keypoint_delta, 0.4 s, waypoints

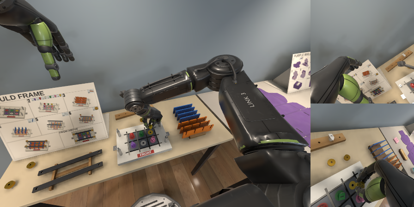R -28 456 336, -10 98 -15, 71 17 69, 11, tips 15 33 124, 23 56 126, 6 63 125, -10 43 56, -22 42 51. L -245 120 282, 0 100 0, 29 0 -96, 96, tips 15 12 123, 21 -106 124, 4 -106 125, -13 -107 122, -28 -104 102. Base. Camera 544, 0 68 74, 100 0 0

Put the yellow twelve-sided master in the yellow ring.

R509504516489491483475492462t499507498i500499500m500495498r500499499l501499500 L500500500 B500500500
